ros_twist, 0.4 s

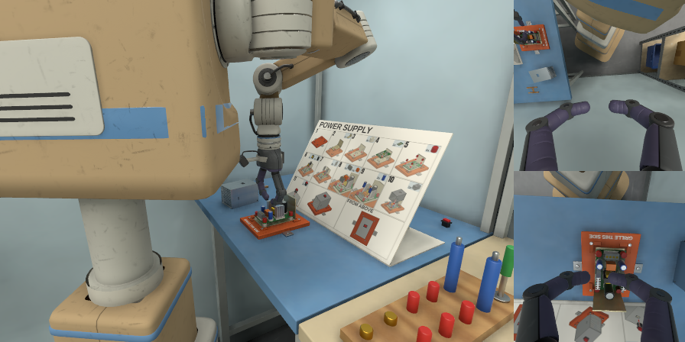R 268 -250 77, 0 0 -100, 84 54 0, 23, tips 0 -21 130, 0 19 131. L 264 138 427, 0 0 -100, -51 86 0, 25, tips 0 21 130, 0 -20 130. Base. Camera -399 -294 350, 96 11 -27, 11 -99 -3

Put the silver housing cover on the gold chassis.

right_twist: {linear: {x: 0.020, y: 0.005, z: 0.005}, angular: {x: 0.00, y: 0.00, z: 0.33}}
right_gripper: {position: 0.018}
right_thumb: {thumb_x: 0.000, thumb_y: 0.012, thumb_z: 0.000}
right_index: {index_x: 0.000, index_y: -0.008, index_z: -0.001}
left_twist: {linear: {x: 0.000, y: 0.000, z: 0.000}, angular: {x: 0.00, y: 0.00, z: 0.00}}
left_gripper: {position: 0.024}
left_thumb: {thumb_x: 0.000, thumb_y: 0.000, thumb_z: 0.000}
left_index: {index_x: 0.000, index_y: 0.000, index_z: 0.000}
cmd_vel: {linear: {x: 0.000, y: 0.000}, angular: {z: 0.000}}
